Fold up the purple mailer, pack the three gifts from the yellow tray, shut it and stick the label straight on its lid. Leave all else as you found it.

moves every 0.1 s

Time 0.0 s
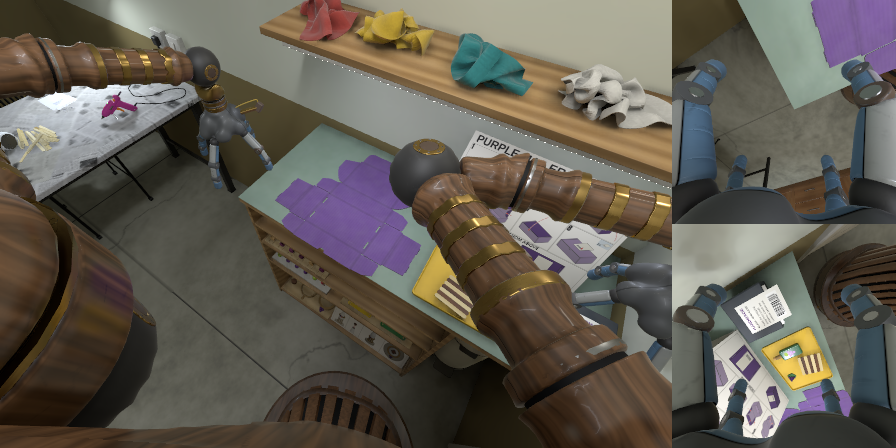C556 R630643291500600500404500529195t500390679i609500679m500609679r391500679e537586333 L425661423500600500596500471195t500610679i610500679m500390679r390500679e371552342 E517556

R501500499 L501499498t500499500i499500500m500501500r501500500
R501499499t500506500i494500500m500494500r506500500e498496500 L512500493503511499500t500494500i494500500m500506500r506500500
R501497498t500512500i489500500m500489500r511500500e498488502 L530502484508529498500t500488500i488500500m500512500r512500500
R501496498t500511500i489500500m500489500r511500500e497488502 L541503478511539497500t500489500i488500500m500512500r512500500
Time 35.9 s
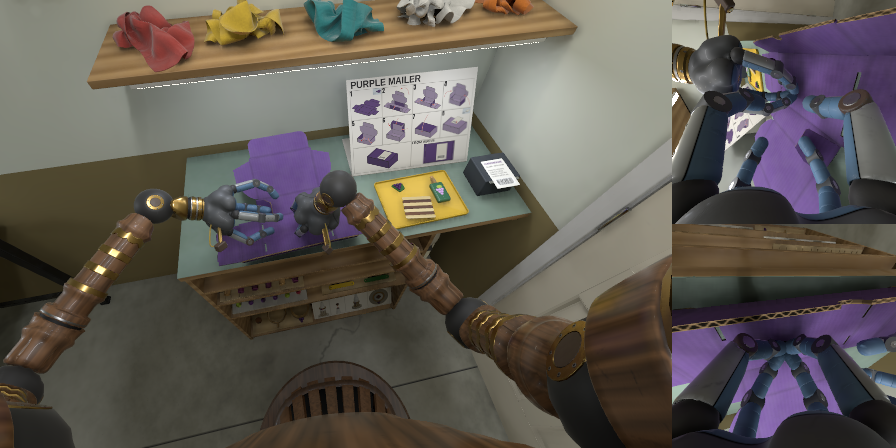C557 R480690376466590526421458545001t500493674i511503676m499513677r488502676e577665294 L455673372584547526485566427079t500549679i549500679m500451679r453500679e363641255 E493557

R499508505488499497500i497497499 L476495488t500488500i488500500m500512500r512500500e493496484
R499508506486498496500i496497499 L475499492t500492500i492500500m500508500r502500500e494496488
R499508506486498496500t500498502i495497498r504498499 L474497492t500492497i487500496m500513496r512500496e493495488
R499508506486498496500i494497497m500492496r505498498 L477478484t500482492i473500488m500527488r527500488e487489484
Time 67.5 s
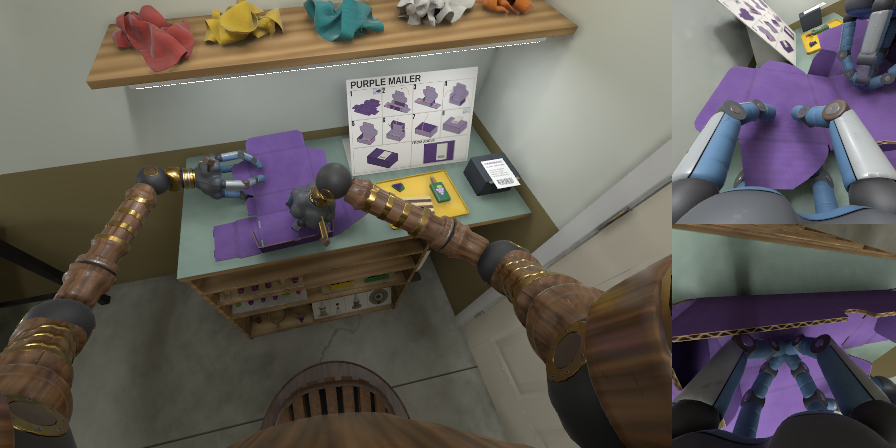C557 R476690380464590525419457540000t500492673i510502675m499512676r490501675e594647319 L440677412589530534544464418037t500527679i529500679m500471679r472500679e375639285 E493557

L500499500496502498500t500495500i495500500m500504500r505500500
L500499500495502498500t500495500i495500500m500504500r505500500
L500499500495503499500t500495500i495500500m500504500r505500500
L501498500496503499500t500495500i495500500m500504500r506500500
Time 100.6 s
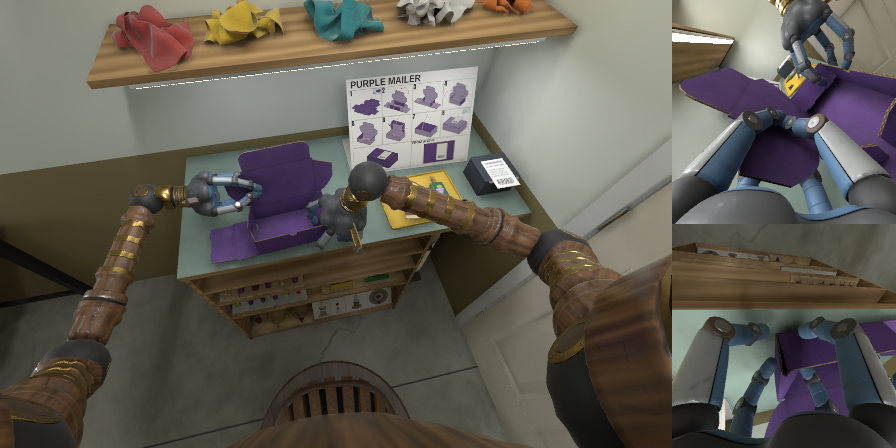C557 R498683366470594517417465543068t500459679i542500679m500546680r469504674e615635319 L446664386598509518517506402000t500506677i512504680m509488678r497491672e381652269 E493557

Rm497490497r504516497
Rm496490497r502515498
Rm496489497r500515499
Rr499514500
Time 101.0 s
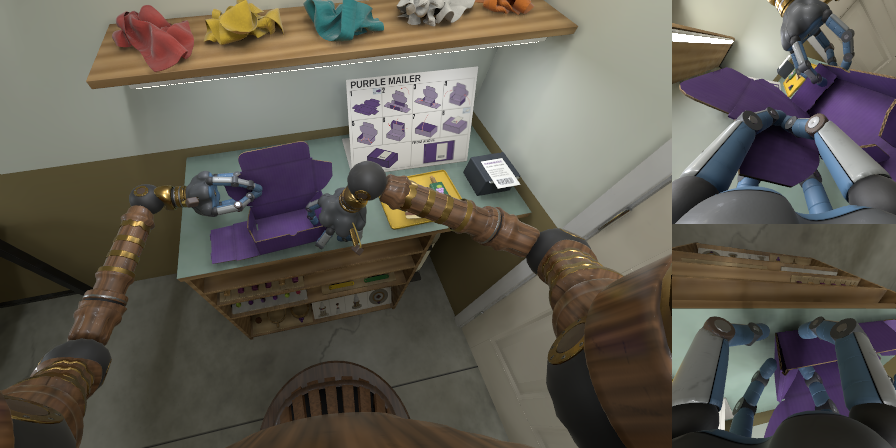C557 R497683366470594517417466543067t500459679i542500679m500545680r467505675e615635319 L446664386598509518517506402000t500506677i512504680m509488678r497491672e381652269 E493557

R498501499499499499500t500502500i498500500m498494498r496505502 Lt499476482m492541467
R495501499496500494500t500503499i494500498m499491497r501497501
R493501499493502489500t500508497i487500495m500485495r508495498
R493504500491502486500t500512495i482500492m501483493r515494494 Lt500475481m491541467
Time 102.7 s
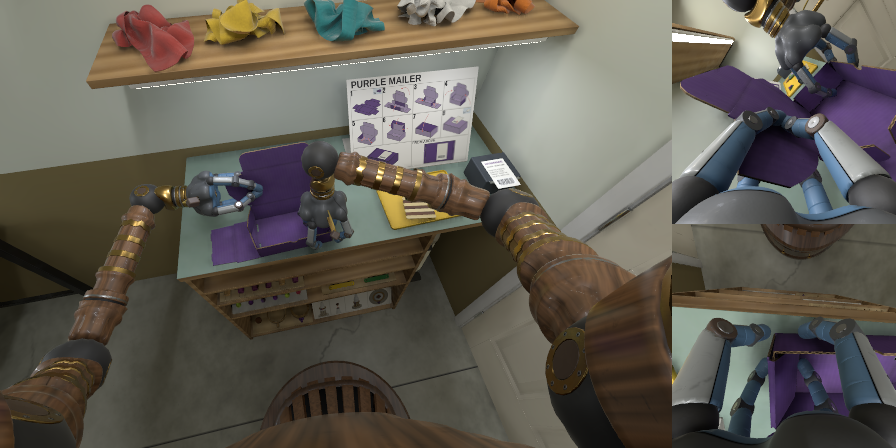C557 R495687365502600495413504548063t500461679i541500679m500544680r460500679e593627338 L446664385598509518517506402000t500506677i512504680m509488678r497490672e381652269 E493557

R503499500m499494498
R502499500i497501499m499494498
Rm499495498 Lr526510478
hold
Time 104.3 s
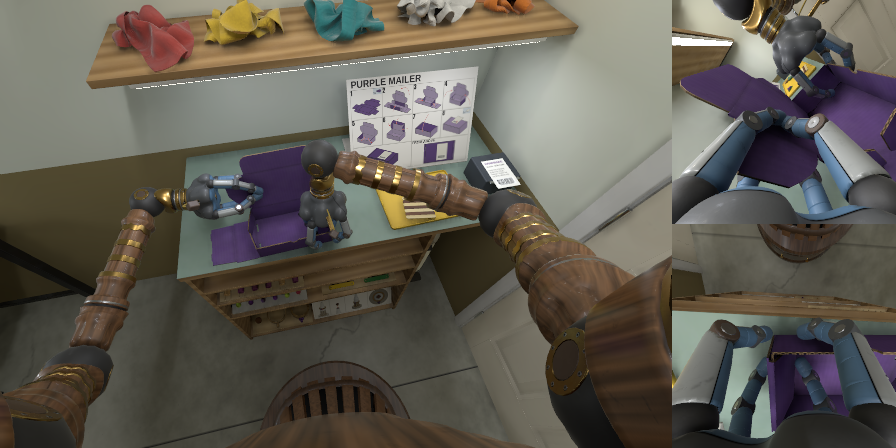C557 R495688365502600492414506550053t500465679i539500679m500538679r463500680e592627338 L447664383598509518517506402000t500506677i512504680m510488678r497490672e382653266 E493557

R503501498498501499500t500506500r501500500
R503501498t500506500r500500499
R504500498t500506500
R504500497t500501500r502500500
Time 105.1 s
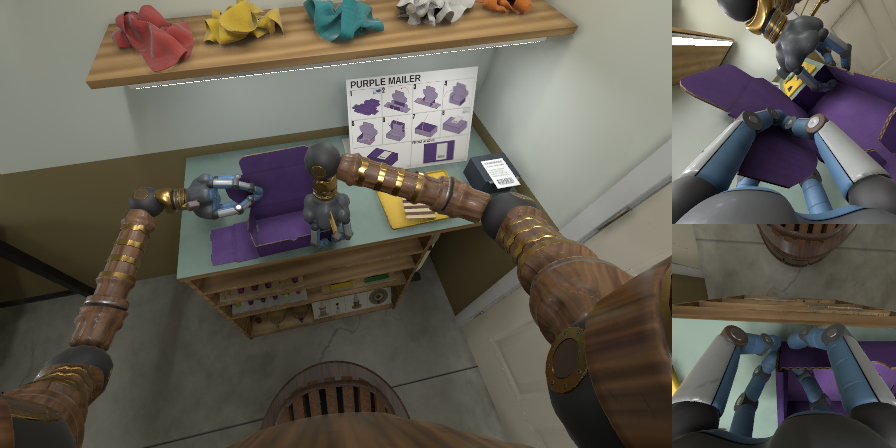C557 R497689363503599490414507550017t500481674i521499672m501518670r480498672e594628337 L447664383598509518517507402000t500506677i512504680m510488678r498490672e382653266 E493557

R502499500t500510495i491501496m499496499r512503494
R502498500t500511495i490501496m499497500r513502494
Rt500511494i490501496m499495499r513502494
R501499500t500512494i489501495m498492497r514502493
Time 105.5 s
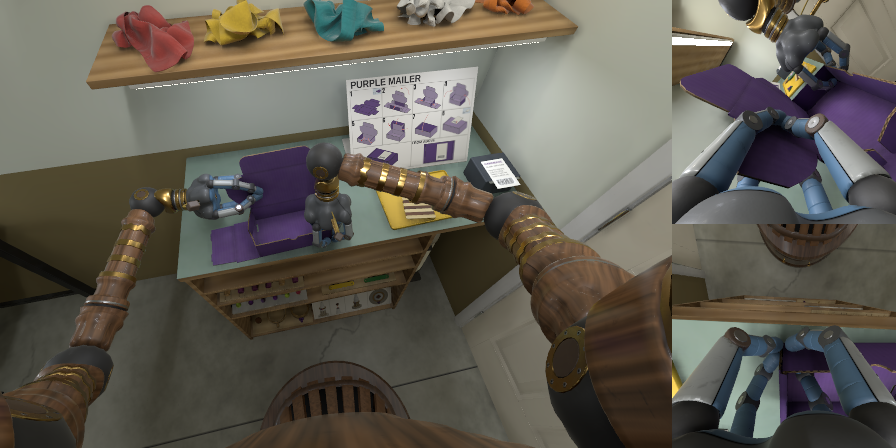C557 R498689363503600490414507550013t500485673i517498671m502517672r484498672e595628337 L447664383598509518517507402000t500506677i512504680m510488678r498490672e382653266 E493557

Rt500513493i489501494m498490495r515502492
Ri489501494m497488494r515502491
Rt500513492i489501494m496487493r515502491
Rt500514491i489502494m496486492r516502490
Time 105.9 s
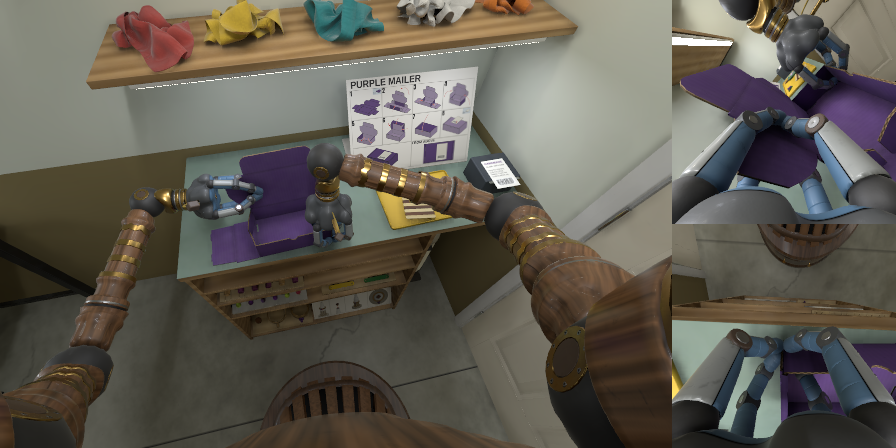C557 R499689363503599490414507550009t500487673i514498670m502516671r487497671e595628337 L447664383598509518518507402000t500506677i512504680m510488678r498490672e382653266 E493557

Rt500516490i487502493m496486492r518502489
Rm496485491
Rt500511494i493502497m496491496r512502494
R498499502500499500500t500507496i500502500m496497499r506502497
Rt500504497i504502502m495501501r502502499
R499500502t500503498i506502503m495504502r500502500
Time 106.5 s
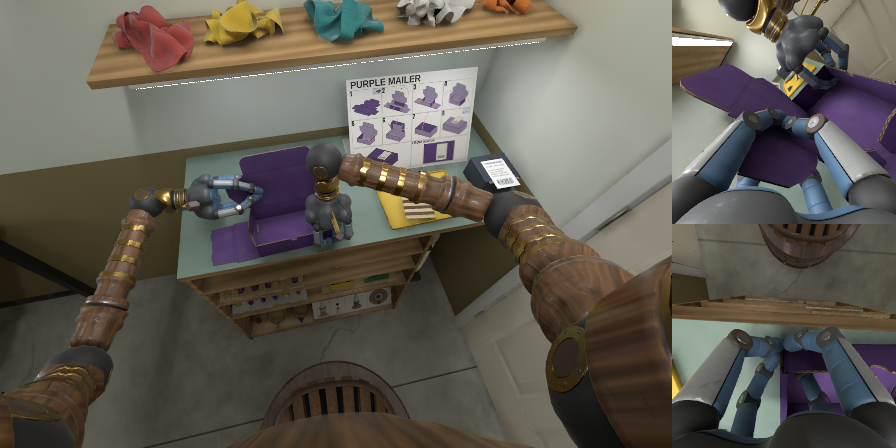C557 R498689363503599490413508549011t500486675i517498672m501517673r486497673e595628337 L447664383598509518517507402000t500506677i512504680m510488678r498490672e382653266 E493557

R499501501500501501500t500502499i507502504m495505503r498502501
R499501501t500502499i506501503m497506503r497503502
R499502501t500503499i500501500m499502501
Rt500503499r497503502
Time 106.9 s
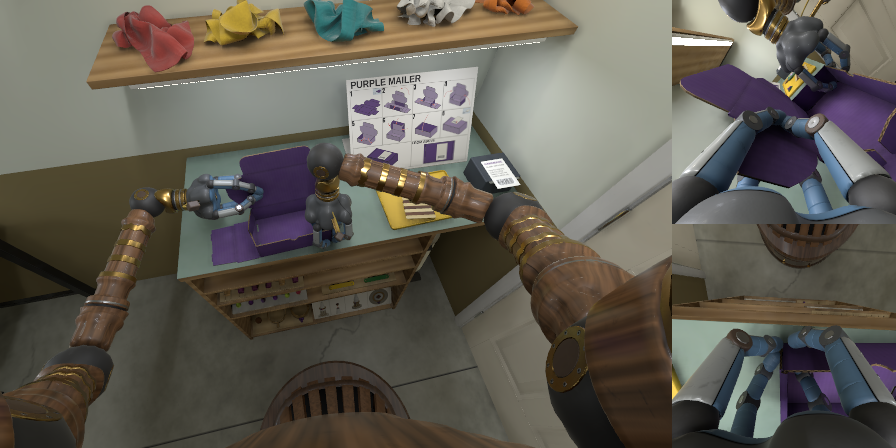C557 R498690363503599490414507550018t500485675i522499675m498522676r483498674e595628337 L447664383598509518517506402000t500506677i512504680m510488678r498490672e382653266 E493557

Rt500502500i499501500m501500501
Rt500502499m501501501
Rr499501501
Rt500503499m501502501
Rm501503502
Ri500499500
Rt500502499m501502501r502501499
Rt500501500i499500500m500501501r501500500
R500501499t500499500i501501500m500501500r499500500
Rt500498500i502501500m500502500r498500500
Rt500498499i503500500m500503500r497500500
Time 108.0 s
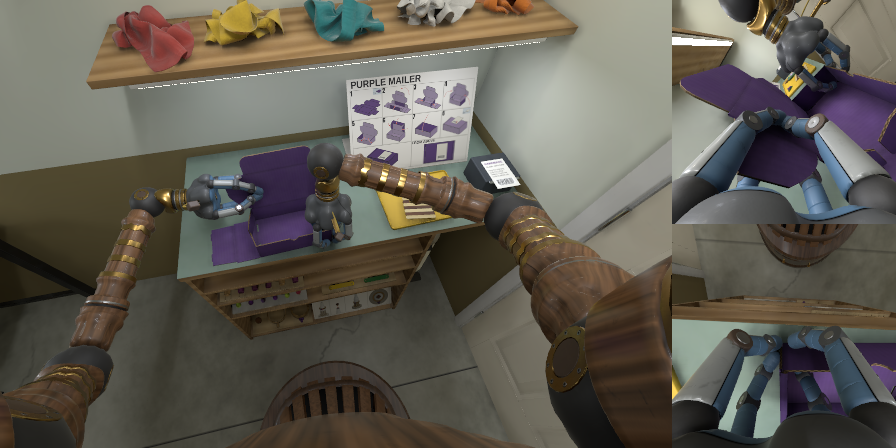C557 R498690363502599490414507550019t500483677i522500675m499522675r480499676e595628337 L447664383598509518517506402000t500506677i512504680m510488678r498490672e382653266 E493557

R500500500t500497499i503500500m500504500r497500500
R499499500t500492501i507500501m500509502r493500501
R499498500t500485502i513500502m501517503r488500502
R499498500t500487502i511500503m501519504r489501502
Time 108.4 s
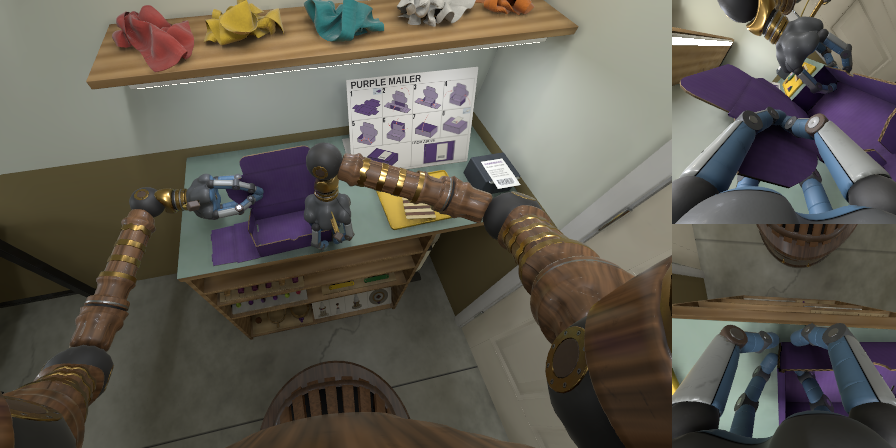C557 R498689363502599490414507550035t500474677i529499676m499529676r473499677e595628337 L447664383598509518517506402000t500506677i512504680m510488678r498490672e382653266 E493557

Rt500491501m502519503r492501501
Ri501500502m501515503r496501501
Rm501513504
Ri500501501
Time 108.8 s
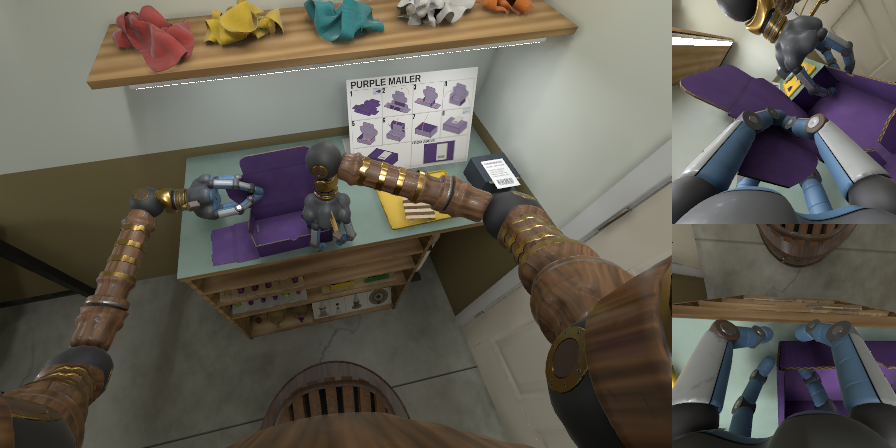C557 R498689363502599490414507550056t500465678i536499679m500541677r465500678e594628337 L447664383598509518517506402000t500506677i512504680m510488678r498490672e382653266 E493557

R500500500t500496500i503501500m501513503r496500500
R500496500e499493506
R500489499m500511503e501485511
R500479499m500501501e502477515
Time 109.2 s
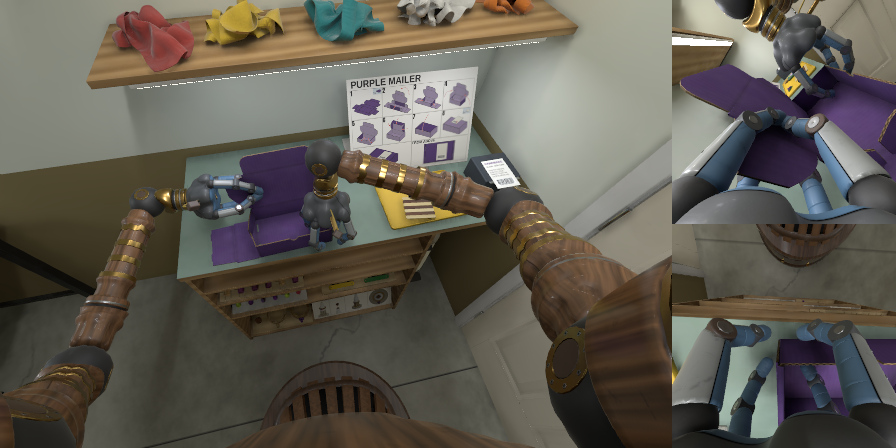C557 R497686363502599490414507550071t500461678i538500679m501552680r462500678e595625339 L447664383598509518517506402000t500506677i512504680m510488678r498490672e382653266 E493557

R500470499501500501500m499491499e506469518
R501463500505500507500m499487498e519470511
R503462503507500514500m499489499e531485495
R508475517502500520500m500493499
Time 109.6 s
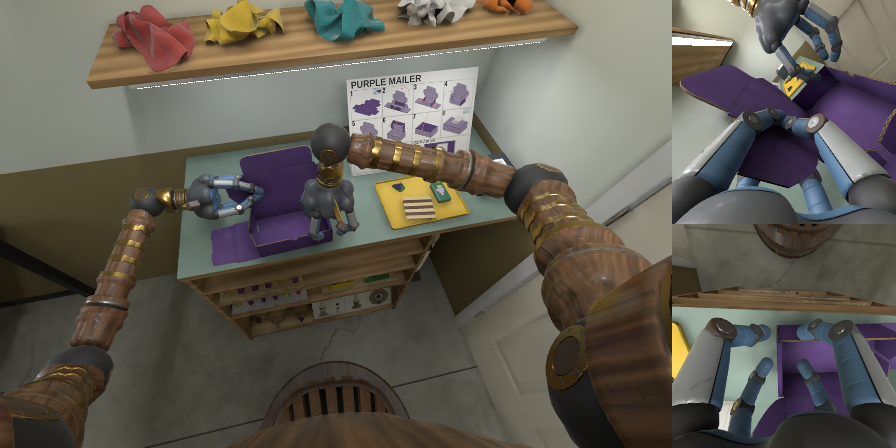C557 R497672364493600497414495550061t500461678i538500679m500542679r461500678e603614343 L447664383598509518517506402000t500506677i512504680m510488678r498490672e383653266 E493557

R512493531496500523500e533527465
R513510535494501522500e522534464
R510519529495501517500e512529471
R506517516497500510500e504517484
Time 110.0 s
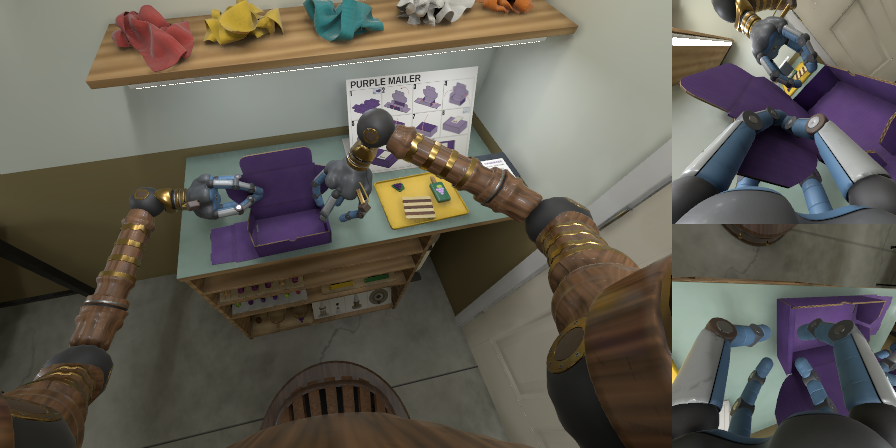C557 R500673377463593491419473552058t500461678i539500679m500539679r461500678e613625329 L447664383598509517517506402000t500506677i512504680m510488678r498490672e382653266 E493557

R502511504
R500507499
R500508499
R500508500i501499501
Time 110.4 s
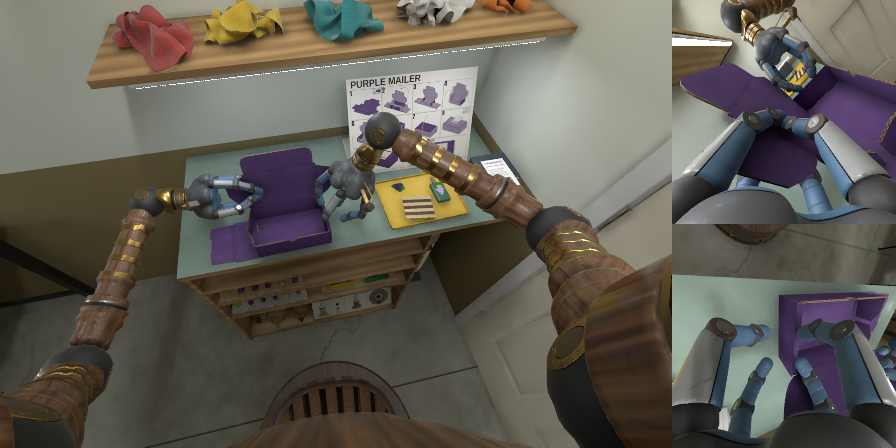C557 R501676379460591489420471552058t500461678i539501678m500539679r461500678e614627327 L447664383598509517517506402000t500506677i512504680m510488678r498490672e382653267 E493557

hold
Ri500498501
hold
Ri499497502m498500500
R499509497501501498500
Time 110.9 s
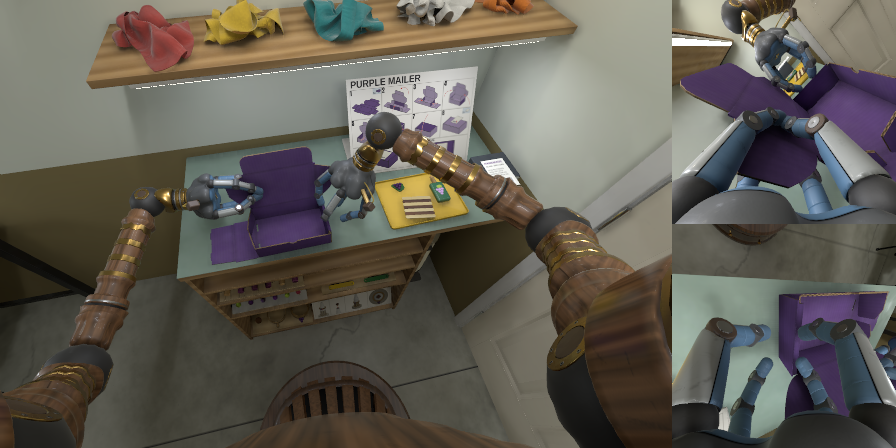C557 R501676379459590489420470552058t500461678i539501678m501539679r461500678e614627327 L447664383598509517517506402000t500506677i512504680m510488678r498490672e382653267 E493557

R499510496501502498500
R499512495m498499501
R498513495502502498500i501496503
R498514496
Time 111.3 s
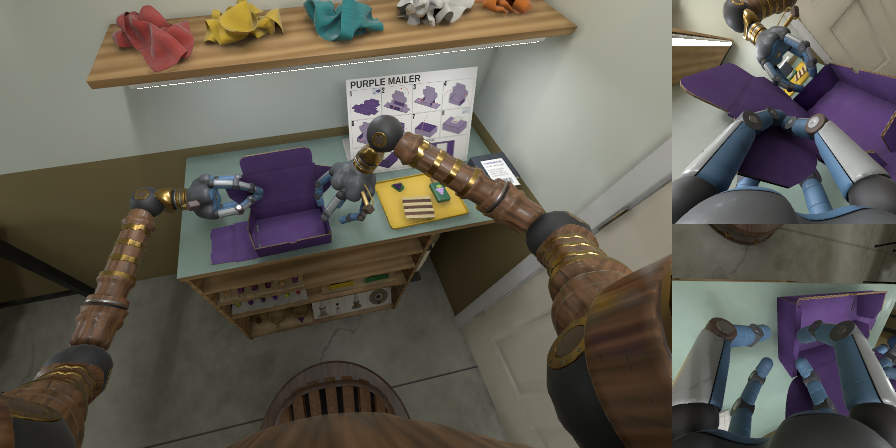C557 R500676378458590489422469554059t500461678i536503676m500540680r461500678e614629326 L447664384598509517517506402000t500506677i512504680m510488678r498490672e382653267 E493557

R499513498
Ri504493505m499497499
Ri505493506
Ri506492506
Ri507491506m500496498
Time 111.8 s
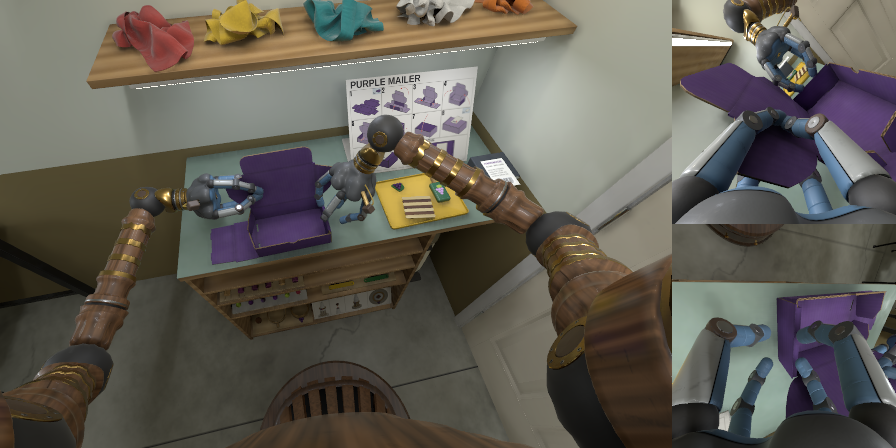C557 R500676378457590489422470554059t500461678i535503677m500540680r461500678e614629326 L447664384598509517517506402000t500506677i512504680m510488678r498490672e382653267 E493557

Ri508491506 L503504499501501501500t500480486i466496476m495531478r520508484
R499511498i508490506 L501502500515502505500t500493496i488499493m497512494r507503495
R499510497i509490506m499496498 L500500502530502509500t500501500i501500500m500499500r499500500e504502500
R499508497i510490506 L499497503538502511500t500501500r499500500
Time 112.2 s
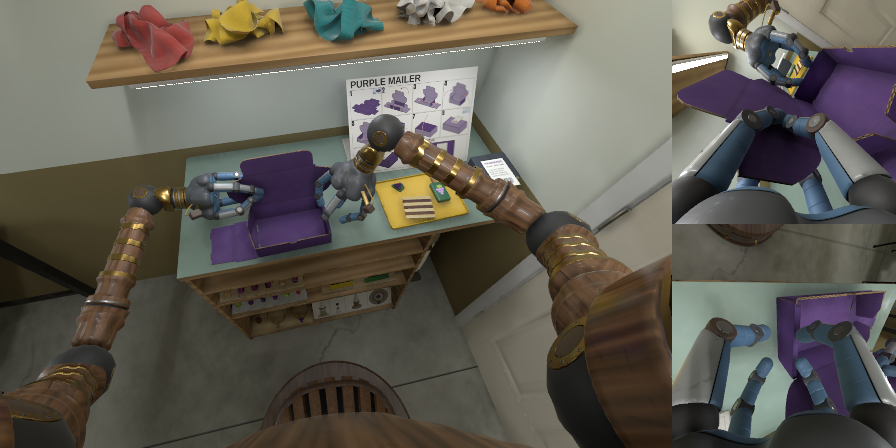C557 R500676377458590489422470554058t500461678i535502678m500538678r461500678e614629326 L446664384597512519513537408004t500509678i515505681m509485679r495490673e383654267 E493557

R500507496i511490506 L498495503537502510500t500501499i500500499m500499499r499500499
R500507496i512490506 L499496501523501506500t500500498i500500498m501500498r499500499e502501499
L500497499508500502500t500504498i504499499m501498498r494502501
Ri513489505 Lt500513499i508497499m497492498r485504504
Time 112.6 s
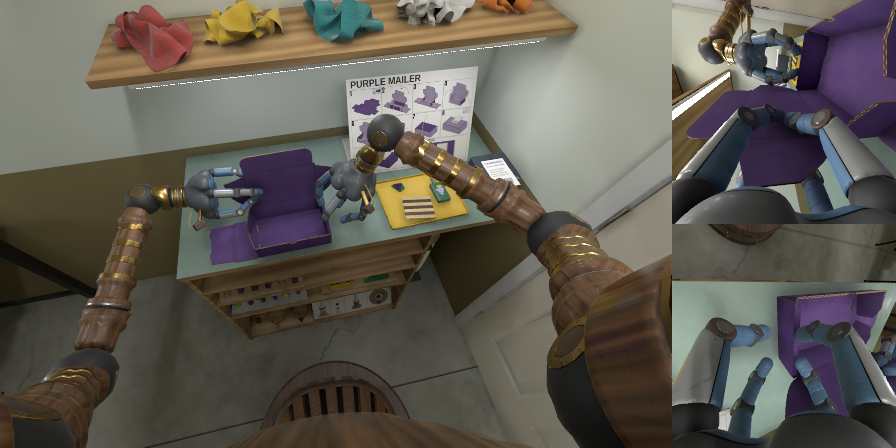C557 R501675377458590490422470554057t500461678i536502679m500538678r461500678e614628325 L446663384597514521508562422014t500514678i518504679m507481679r491491673e384655265 E493557

Ri514489505 L496499498t500521499i513496499m495484498r478504505
Ri514488505m500501501 L480500495t500517501i512497500m494482499r480507505
Ri515488504 L463500491t500507501i508498500m496490501r488506503
Rm501502501 L455500488m498500502e484491496
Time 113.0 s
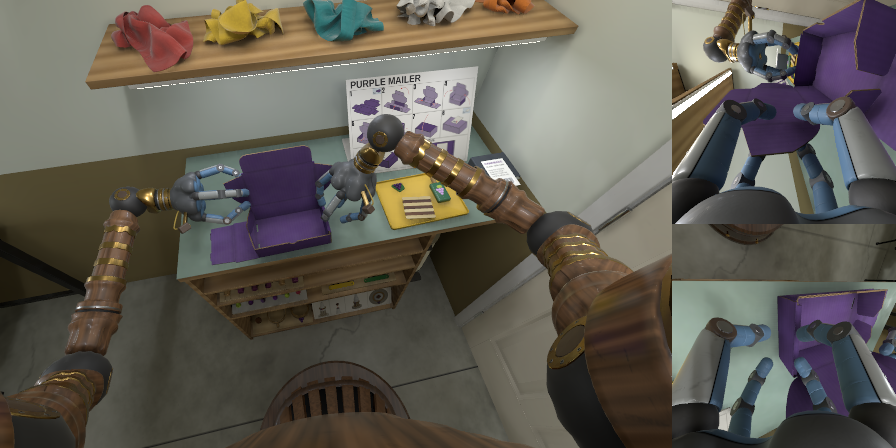C557 R501675377458590490422470555057t500461678i537502679m500538679r461500678e614629325 L435663382597514522509562422048t500532678i530501679m501465678r470499678e382654263 E493557

Ri515487504 L454499487e482489497
L454499487500501501500e483488498
Ri515488504m500502500 L458498485501501503500e484489495
L474494475504500512500e487495480
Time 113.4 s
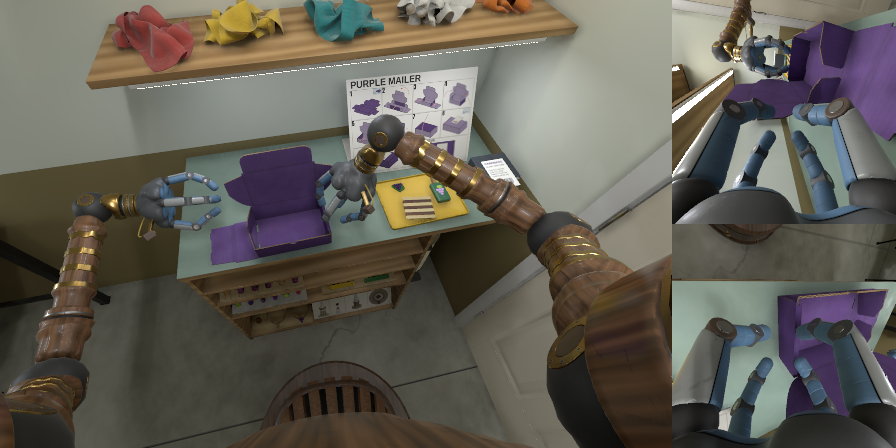C557 R501676377458590490422470555057t500461678i538499679m500538678r461500678e615629325 L416663376596517522506563423043t500531679i531500679m500469679r470499678e375650260 E493557

L491489464507500521500e492501464
Rm500502501 L504485458508500525500e496504459
L509485458509501526500e498503461
R499508495501500498500i514491504 L508490470506501518500e499501475
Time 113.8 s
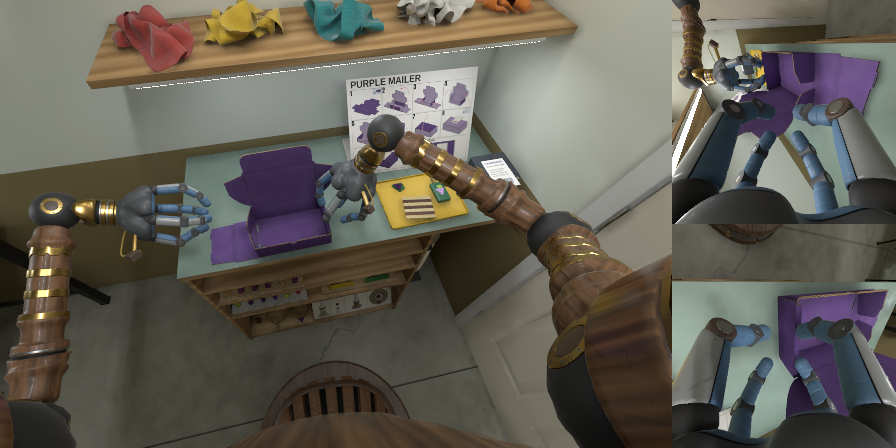C557 R501676378458590490422470555058t500461678i539497679m499539679r461500678e614629325 L416658359584547527482571432043t500531679i531500679m500469679r470500678e374652242 E493557

Rm501501501 L504496488502501508500
Ri514493504
Ri513494504 L501500500
Ri512495504 Li499500500m500501500
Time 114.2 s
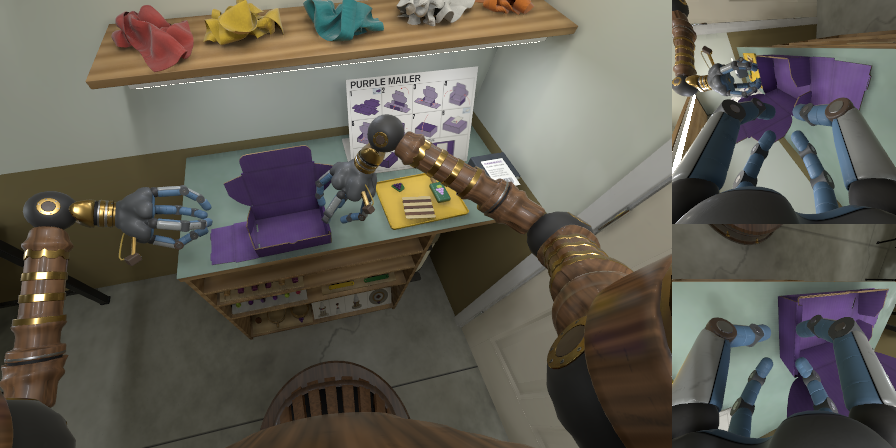C557 R501676377458590490422470555058t500461678i541496679m500539679r461500678e615629325 L417658358582550527479570432043t500531679i531500679m500469679r470500678e374652240 E493557

Ri511496504m500500501 L517501501500500504500t500496500i495500500m500505500r504500500
Ri511497504 L541504504501499509500
Ri511498504 L555506506501498512500t500496500i495500500m500505500r504500500e510507509
Ri511499504 L557506508501498513500t500496500i495500500m500505500r504500500e507504513
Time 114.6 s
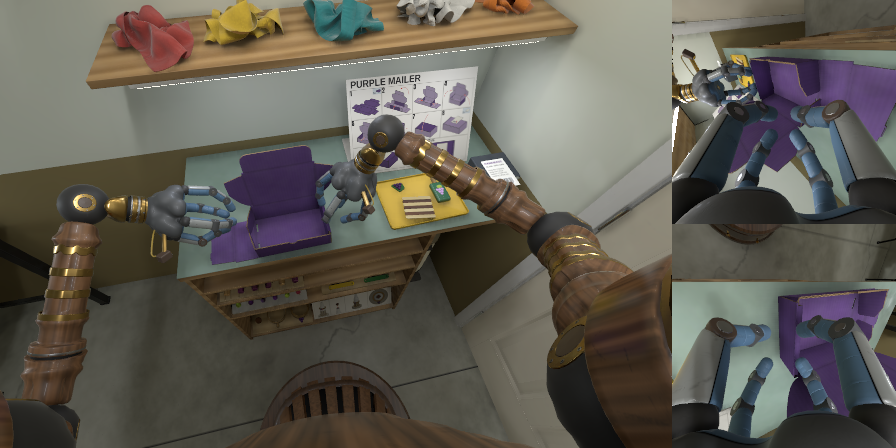C557 R501676377458590490422470555059t500461678i541497679m500540679r461500678e614629325 L434660360574561529471567432033t500527679i526500679m500474679r474500679e376654242 E493557

Ri510499505 L554510510500498511500t500496500i495500500m500505500r504500500e507503520
Ri510500505m500499501 L552514512499498508500t500496500i494500500m500505500r504500500
Ri509500504 L551517513498499506500t500496500i494500499m500506499r505500500
Ri509500504m500498500 L550518514497499505500t500496500i494500499m500506499r505500500
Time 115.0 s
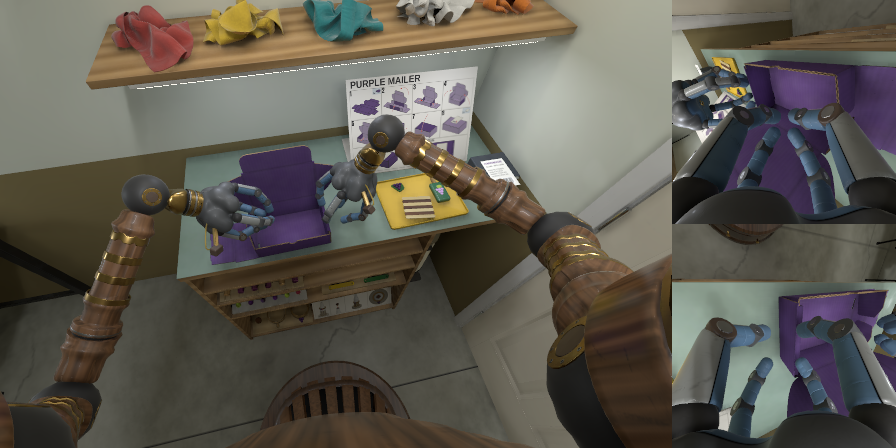C557 R501676377458590490422470555059t500461678i540497680m500540680r461500678e614629325 L457667366566570528464562430022t500522679i519500679m500480679r478500679e380656252 E493557

Ri509501504 L549522515496499504500t500496500i494500500m500505500r505500500
L547526514496499503500t500496500m500504500r505500500
Ri508502503 L544530512497499501500t500496500i495500500m500505500r505500500e519505522
Rm500497499 L540534510497499500500t500495500i494500500m500505500r505500500e520507516
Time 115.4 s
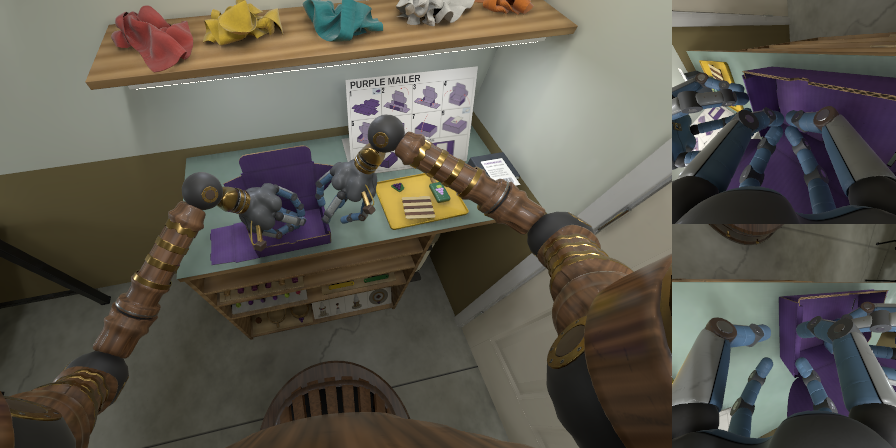C557 R501676377458590490422470554059t500461678i540498680m500540680r461500678e614629325 L477679372563574523462556426012t500517679i513500679m500485679r484500679e387657264 E493557

R496508496i508503503 L533531507498499500500t500495500i494500500m500505500r505500500e519507512
L526522505499499499500t500495500i494500500m500505500r506500500e515505509
Ri507503503m501497500 L514512503t500495500i494500499m500506500r506500500
Ri507503503m501497500 Lt500494500m500507499r507500499
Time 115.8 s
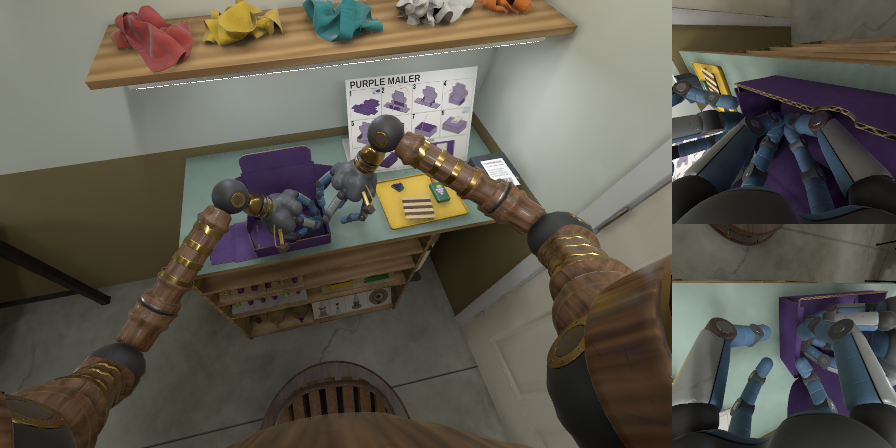C557 R501676377458590490422470554059t500461678i540498680m500539679r461500678e614629325 L486688374564574522463555425005t500513680i511500681m500488681r488500681e393659268 E493557

L499501499t500493499
Ri506503502 L499500499t500495497i492500495m500509495r508500496
Lt500494496i490500494m500511494r510500495
Ri505503502 Lt500494496i490500495
Ri504504502 Lt500493497r510500495
Li491500495m499510495
Ri503504502m499498499 Lt500494497r509501495
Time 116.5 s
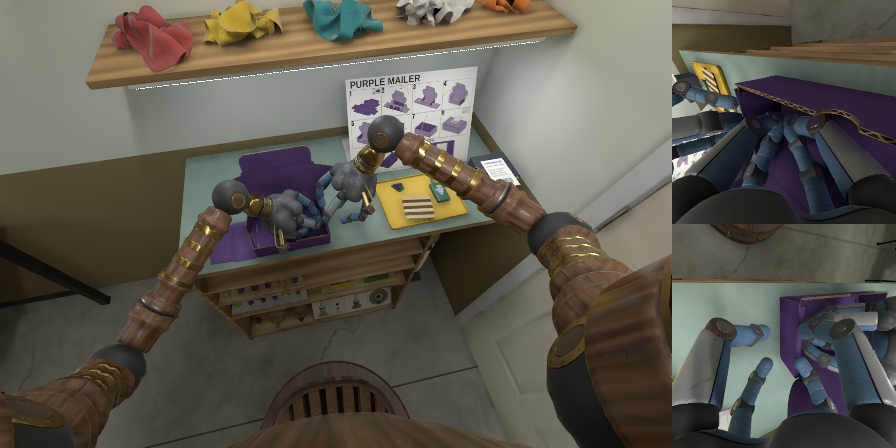C557 R501676377458590490422470554057t500461678i541499679m501538679r461500678e614629325 L486688374564574523463555425003t500511680i510500681m500489681r489500681e394660268 E493557

Rm499498500 L497500499i491501495m499509495
hold
Ri502503502m500499500 L498500499
Li492501495
Rm500500501 Lm498509495
